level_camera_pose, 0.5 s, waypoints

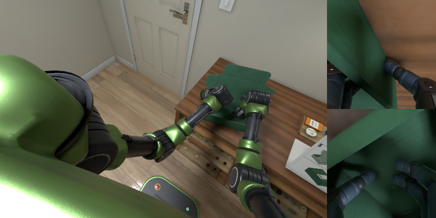R 424 730 447, -16 98 9, -71 -5 -70, 26, tips 0 -18 144, 12 28 146, -12 23 147. L 265 717 495, 26 94 22, -68 2 73, 4, tips 0 11 144, 12 -16 147, -12 -6 146. Base. Head 33 57. Camera 1550, 0 84 54, 100 0 0
R606682362484598509429495430026t500500500i500500500m500500500 L566679374526594522432502573004t500500500i500500500m500500500 B500500500 E500500

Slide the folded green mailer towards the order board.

R607684362484598509428495430029t500495501i500496500 L572679381526594522435500576000t500474485i500530485m500519489
